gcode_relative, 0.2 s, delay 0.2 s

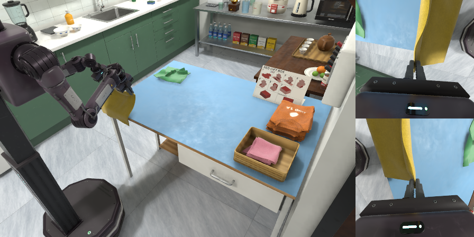R 544 -118 944, 38 -1 -93, 93 -1 38, 4. L 549 103 944, 37 -1 -93, -93 1 -37, 6. Base. Camera -264 -1130 1739, 60 49 -63, 59 -81 -6

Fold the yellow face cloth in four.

T1 G91 G1 X17.9 Y-0.2 Z-15.1 A0.0 B-0.7 C-0.4 S1.6
T2 G91 G1 X19.4 Y-0.3 Z-14.5 A0.0 B-0.7 C-0.1 S7.2
